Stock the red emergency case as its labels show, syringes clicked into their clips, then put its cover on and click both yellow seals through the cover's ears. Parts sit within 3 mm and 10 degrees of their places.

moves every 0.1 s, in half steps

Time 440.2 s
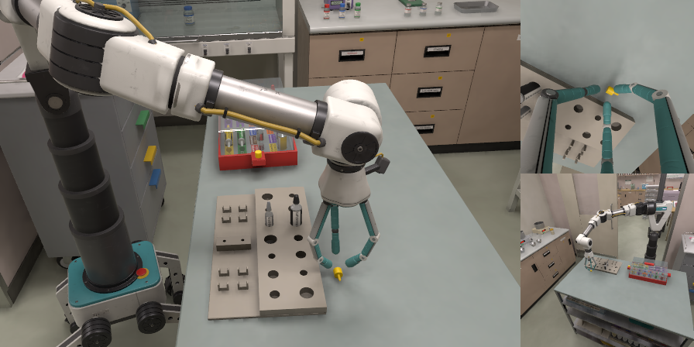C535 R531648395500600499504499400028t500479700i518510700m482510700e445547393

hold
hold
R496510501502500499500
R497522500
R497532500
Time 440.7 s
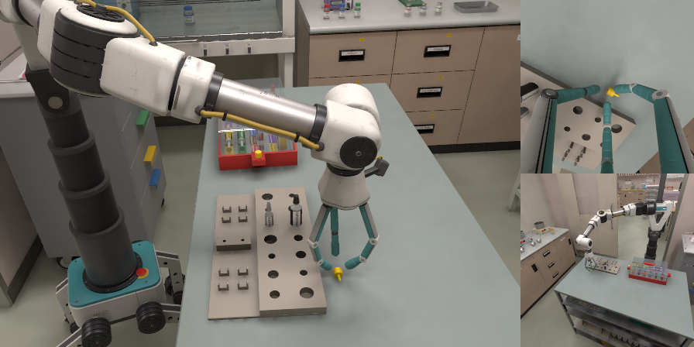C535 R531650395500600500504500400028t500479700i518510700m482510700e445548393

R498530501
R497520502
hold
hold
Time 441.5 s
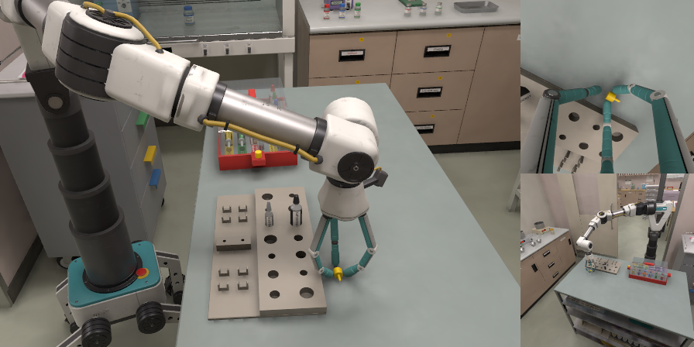C535 R531655395500600500504500400020t500483700i514508700m486508700e446549394

Rt500505500i495497500m505497500
Rt500505500i495497500m505497500
Rt500505500i499500499m501500499
Rt500505500m500501499
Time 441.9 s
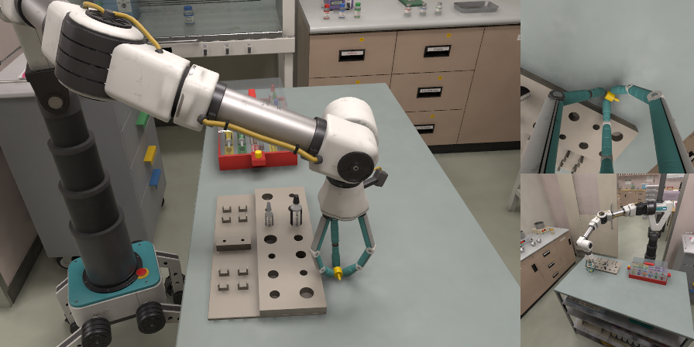C535 R531655395500600500504500400014t500489700i513506700m487507700e446549394

Rt500505500
Rt500505500
Rt500505500
Rt500502499i497499499m504498499
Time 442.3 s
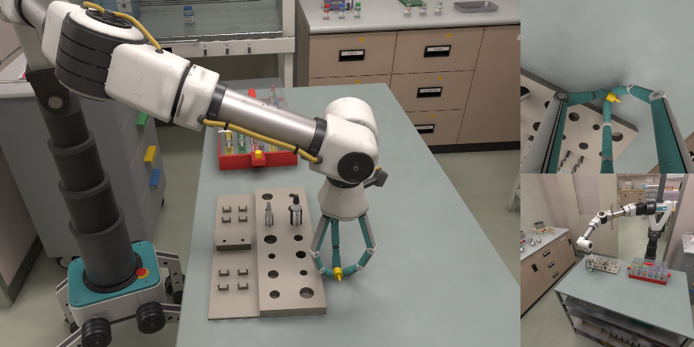C535 R531655395500600500504500400011t500495700i513507699m486508700e446549394

Rt500505497i491495497m509495497
R497492502t500506497i489494496m511494496
R497472502
R496450501503500500500e498484497
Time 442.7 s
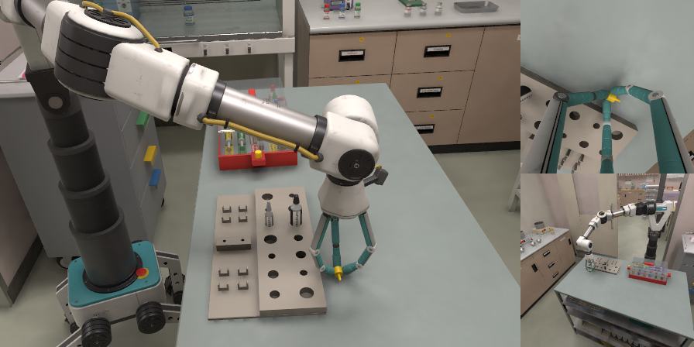C535 R531653395500600500504500400008t500497698i512506699m488506699e446549394

R489436499510506497500
R483438495521512494500
R475456491531518494500
R474474490537520492500
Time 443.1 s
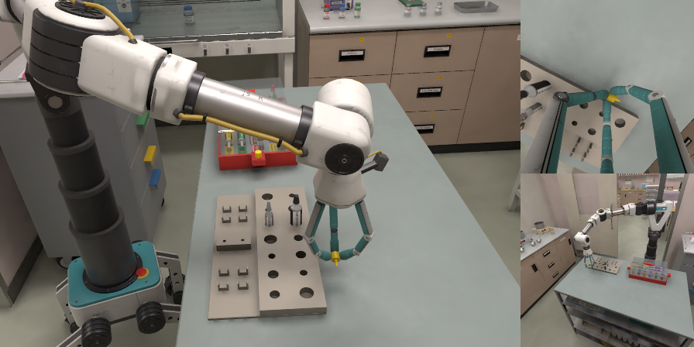C535 R529644395504599513497513401008t500497698i512506699m488506699e441545390

R473488488541522491500
R471496489540522489500
R471498489541522488500
R470498491540522489500
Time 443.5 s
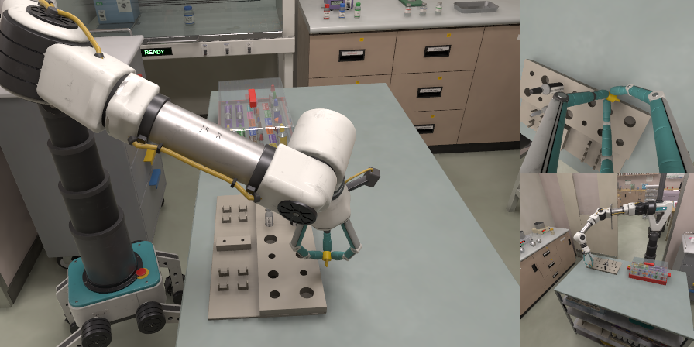C535 R525643394513593535486536408008t500497698i512506699m488506699e432545385

R471500489540522489500
R471500489540522489500
R470500491540522489500
R470500491540522489500
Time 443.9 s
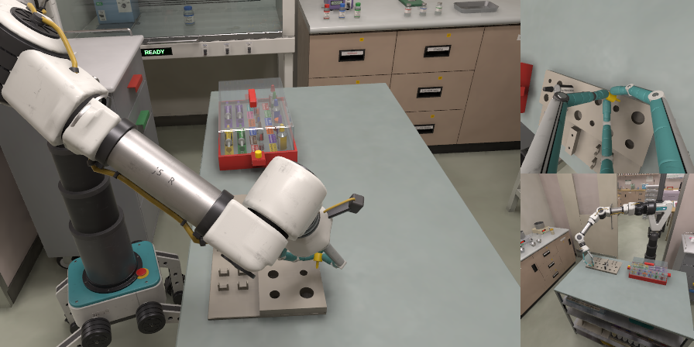C535 R522643393522583551479555419008t500497698i512506699m488506699e426545382

R471500492541524488500
R472502494541524488500
R472502494540524489500
R472502494538522490500
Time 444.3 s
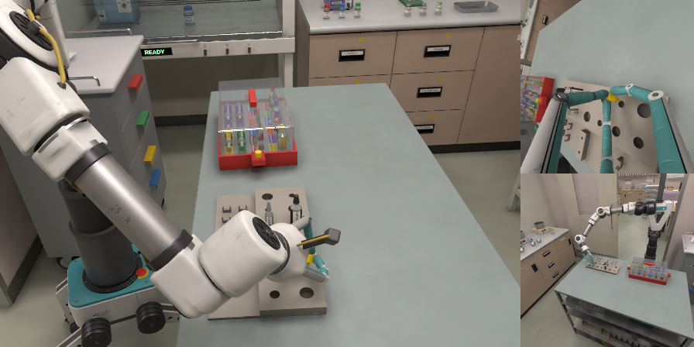C535 R518643393536565567473576441008t500497698i512506699m488506699e423544381

R478508494531518491500t500504499
R483514498522512493500
R490512500512508496500
R494504502506504498500
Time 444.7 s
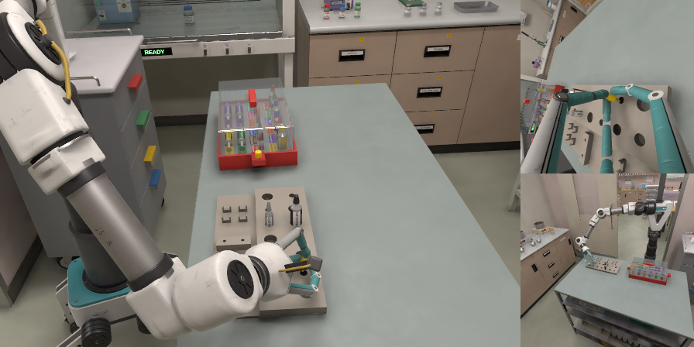C535 R516645392544555571472584453008t500496699i512506699m488506699e424547381

R497498502
hold
hold
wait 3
R497496505
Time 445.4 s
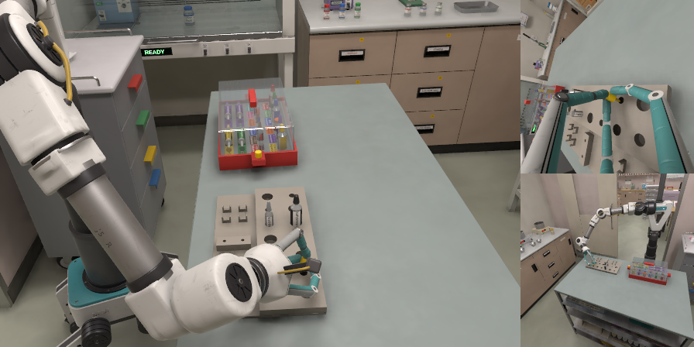C535 R516645392544554572472584454008t500496699i512506699m488506699e424547381

hold
hold
hold
R498500501497500502500
R497504500494500505500
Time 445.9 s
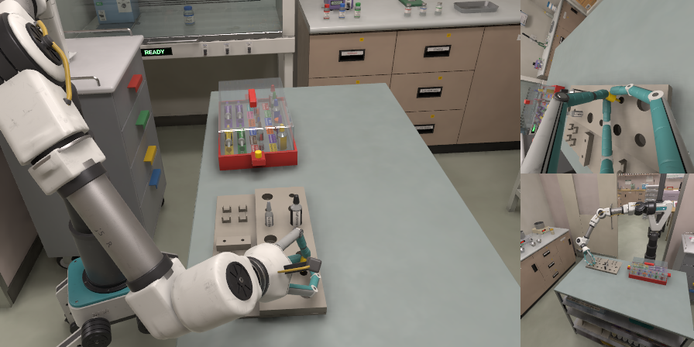C535 R516645392544555571471583453008t500496699i512506699m488506699e424547381

R497512500494500505500
R497518502495500504500
R497514502
hold
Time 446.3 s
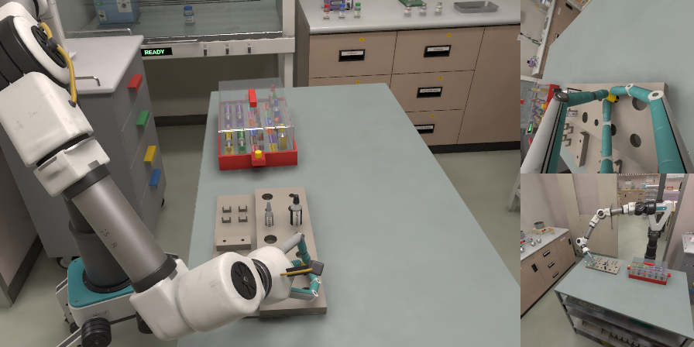C535 R516648392542558570470582451008t500496699i512506699m487506699e425548382

hold
R497498502
R497498502
Rt500503499i493496497m508497497
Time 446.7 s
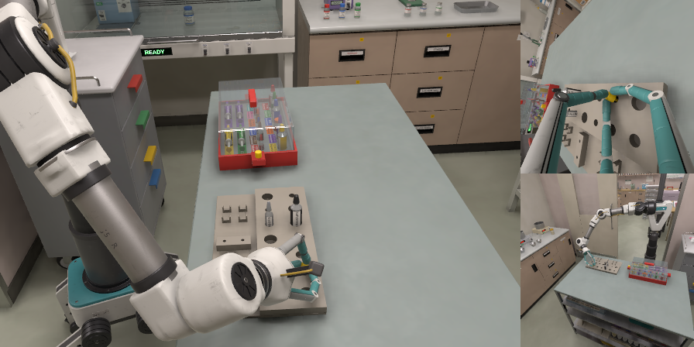C535 R516649392542558570470582451008t500496699i512506699m487506699e425548382

R497496502t500501499i498499499m503499499
R497494502t500499500i500501500m500501500
Rt500499500i501501500m499501500
R497490502t500498500i501501500m498501500
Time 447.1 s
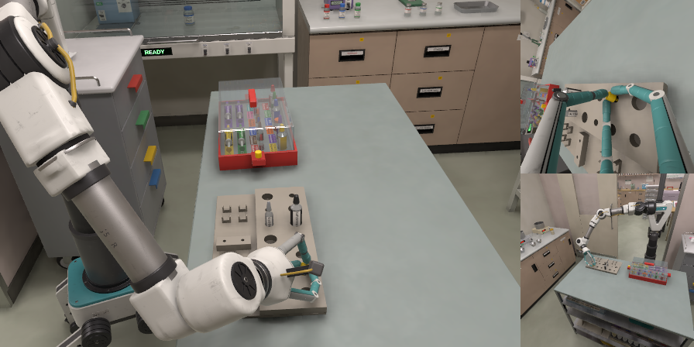C535 R516648392542558570470582451011t500495699i513507699m486507699e425548382

R497472502497498500500t500498500i502501500m498501500
R498454504494496502500t500493500i505503500m495503500
R499450506485488507500t500488500i506504500m495504500
R499460506475482510500t500489500i504503500m497503500
